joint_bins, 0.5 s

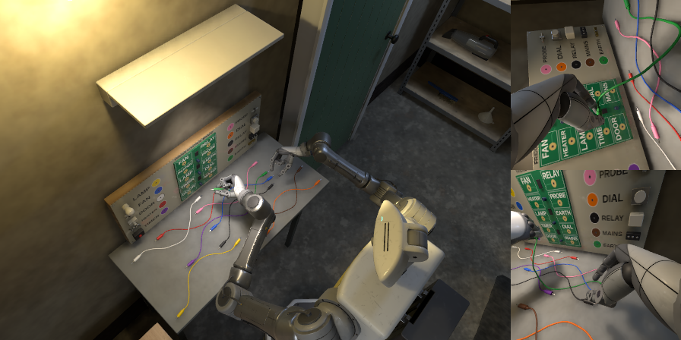R joints 16 37 -7 109 62 -66 32, 627 -258 103, -6 64 -77, 100 9 0, 13, tips 15 30 135, 17 71 136, 7 47 80, -11 43 71. L joints 40 14 -55 94 -20 -70 0, 714 3 148, 71 49 -51, -59 81 -5, 0, tips 17 -39 135, 17 -62 136, 7 -49 68, -11 -47 60. Torso joints 809. Base. Camera 113 529 1492, 35 -43 -83, -72 -69 6

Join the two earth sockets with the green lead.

128 128 128 128 128 128 128 31 128 128 128 128 128 128 128 128 128 128 128 128 154 125 126 143 162 147 108 0 128 128 128 129 129 128 128 128 128 128 128 128 127 128 128 128
